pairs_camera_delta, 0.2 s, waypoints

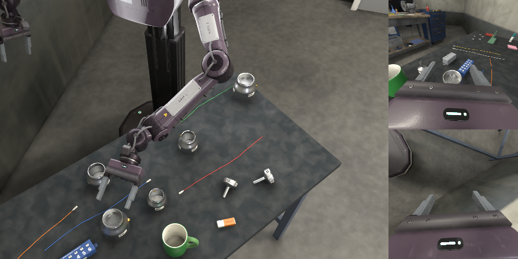R -687 -290 1413, -14 81 57, -54 42 -73, 95. L -249 220 1131, -30 89 -35, -95 -25 18, 85. Base. Camera 1201, 2 -59 -80

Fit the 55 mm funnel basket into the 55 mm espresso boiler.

R: position x=+0 y=+0 z=+0 rotation rx=+0.1 ry=-0.1 rz=+0.1 | L: position x=+22 y=-27 z=-13 rotation rx=+0.0 ry=+7.8 rz=-2.9 | base forward=+0 left=+0 turn_left=+0.0
